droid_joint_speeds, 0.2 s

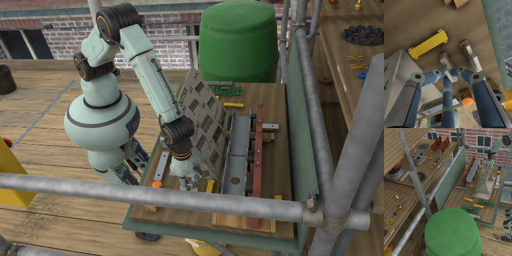R joints 39 44 96 6 36 107, 407 -336 74, 0 0 -100, -87 -50 0, 9, tips 0 -13 146, 13 7 147, -8 4 148. Torso joints 310. Base. Camera 622 -947 879, -21 73 -65, 98 18 -11

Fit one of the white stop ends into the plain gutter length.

[0.00, -0.01, 0.00, 0.00, 0.00, 0.00, 1.00, 0.000, 0.057, -0.030, -0.069, -0.039, -0.045, 0.063, -0.036, -0.051, 0.000, 0.000, 0.000, 0.00]
